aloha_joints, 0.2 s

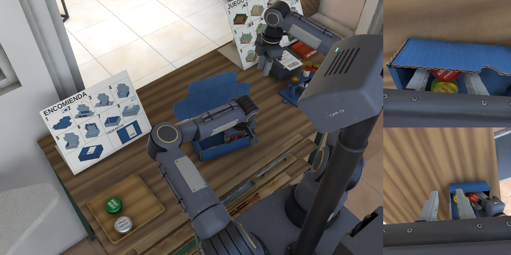R joints 51 50 86 74 -64 102 -53, 513 -336 225, 2 11 -99, -97 26 1, 30. L joints -9 81 59 86 -93 76 78, 447 -158 29, 25 -7 -97, 27 96 0, 55. Torso joints 541. Base. Camera -222 480 1150, 55 -36 -76, -59 -81 -3
[-0.165, 1.417, 1.027, 1.509, -1.616, 1.328, 1.358, 0.50, 0.887, 0.876, 1.509, 1.293, -1.121, 1.776, -0.926, 0.27, 0.541, 0.000, 0.000, 0.000]

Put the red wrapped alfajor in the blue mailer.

[-0.165, 1.417, 1.027, 1.508, -1.617, 1.327, 1.356, 0.61, 0.887, 0.876, 1.509, 1.292, -1.121, 1.777, -0.926, 0.27, 0.541, 0.000, 0.000, 0.000]
